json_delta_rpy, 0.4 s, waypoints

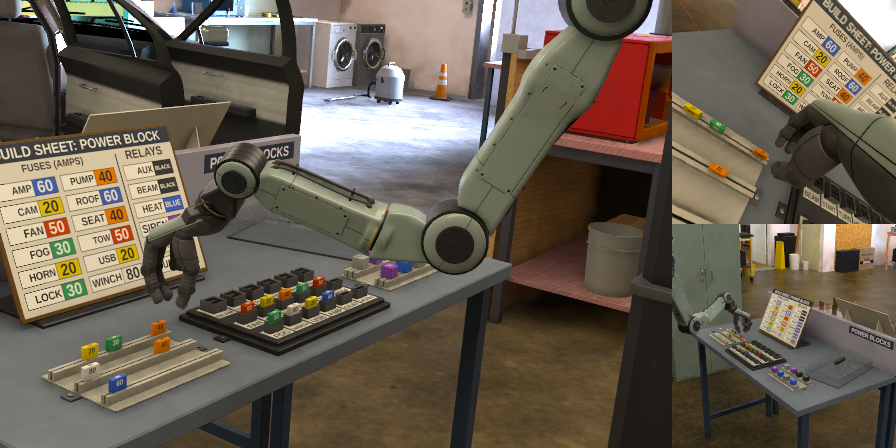R 635 281 76, -1 0 -100, 100 1 -1, 24, tips 19 34 148, 31 77 150, 8 78 149, -13 48 79. Base. Camera -454 1342 613, 57 -78 -25, -80 -60 8

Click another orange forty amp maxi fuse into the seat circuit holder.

{"arm": {"position": {"x": 3.5, "y": 24.3, "z": -21.0}, "rotation": {"roll": 0.5, "pitch": 0.0, "yaw": 0.2}, "thumb": {"thumb_x": 0.0, "thumb_y": -0.4, "thumb_z": -0.1}, "index": {"index_x": -0.6, "index_y": 0.7, "index_z": -0.1}, "middle": {"middle_x": 0.0, "middle_y": 0.1, "middle_z": 0.0}, "ring": {"ring_x": 0.0, "ring_y": 0.0, "ring_z": 0.1}}}
